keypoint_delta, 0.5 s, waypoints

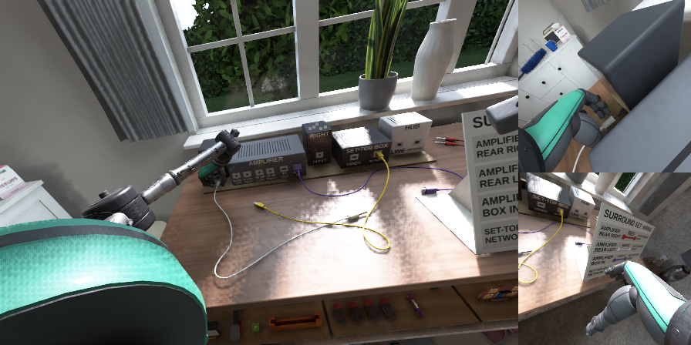R 336 266 184, 0 100 1, 71 0 70, 96, tips 15 -12 123, 21 106 124, 4 106 125, -13 107 122, -28 104 102. L -237 440 627, -1 99 12, 97 4 -25, 28, tips 15 -25 124, 24 -68 125, 6 -68 125, -10 -40 66, -22 -39 60. Base. Head 46 25. Camera 464, -9 55 83, 99 16 0

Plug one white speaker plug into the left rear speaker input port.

R500500501499500500499500500 L499504501477498504523500493t500493500i500508500m500510500r500500500l500500499 B500500500
